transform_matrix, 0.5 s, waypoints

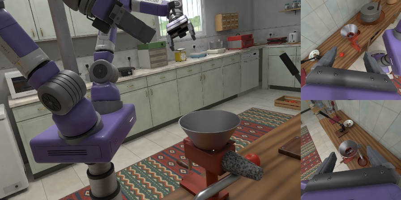R 342 -265 513, 75 20 -63, 29 -96 3, 94. L 404 127 478, 14 -77 -62, -93 10 -34, 83. Camera 447 -776 504, -21 94 -27, 97 18 -13
right matrix: 0.600 0.285 0.748 0.342 0.203 -0.958 0.203 -0.265 0.774 0.030 -0.632 0.513; gripper: 0.094
left matrix: -0.328 -0.934 0.143 0.404 -0.625 0.101 -0.774 0.127 0.709 -0.344 -0.616 0.478; gripper: 0.083

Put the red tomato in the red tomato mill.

right matrix: 0.599 0.286 0.748 0.342 0.203 -0.958 0.203 -0.265 0.774 0.030 -0.632 0.513
left matrix: 0.170 -0.905 0.390 0.488 -0.698 -0.390 -0.601 0.073 0.696 -0.170 -0.698 0.316
